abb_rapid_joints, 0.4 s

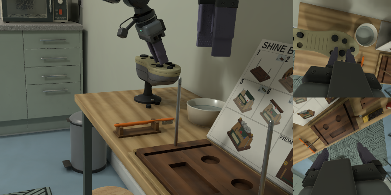R joints -20 6 -15 123 3 -102 13, 299 -179 292, 0 0 -100, 0 -100 0, 94. L joints -35 -9 14 110 -1 -48 2, 280 326 176, 41 13 -90, 31 -95 0, 28. Torso joints 743. Base. Camera 137 -757 367, 9 96 -28, 100 -8 4
T_ROB_R: MoveAbsJ [-20.2,6.2,-14.7,122.6,2.9,-101.6,13.2], vmax, fine, tool0;
T_ROB_R: g_MoveTo 94.0;
T_ROB_L: MoveAbsJ [-35.2,-9.2,14.2,110.1,-0.6,-48.4,1.8], vmax, fine, tool0;
T_ROB_L: g_MoveTo 27.6;
Set_torso [743.4];
Set_base [0.0,0.0,0.0];

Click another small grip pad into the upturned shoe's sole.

T_ROB_L: MoveAbsJ [-44.1,-5.0,21.6,109.7,-19.4,-28.0,6.8], vmax, fine, tool0;
T_ROB_L: g_MoveTo 30.4;
Set_base [0.1,0.1,0.0];
